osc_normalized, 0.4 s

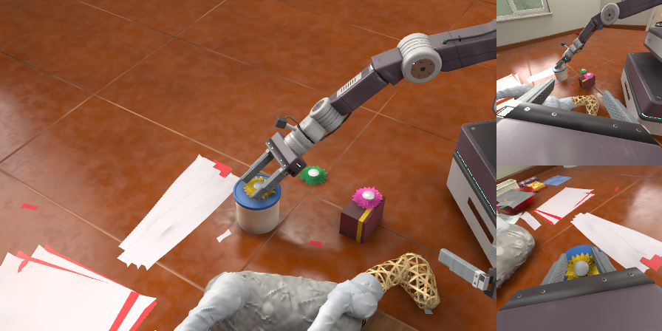R 748 -194 132, 77 20 -60, 24 -97 0, 56. L 411 270 342, 26 -89 -38, -94 -14 -32, 110. Camera 905 930 1287, -10 -72 -69, -98 17 -4

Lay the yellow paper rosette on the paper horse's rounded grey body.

[-0.208, -0.053, 0.002, 0.000, 0.000, 0.000, -0.02, 0.000, 0.000, 0.000, 0.000, 0.000, 0.000, -1.00]
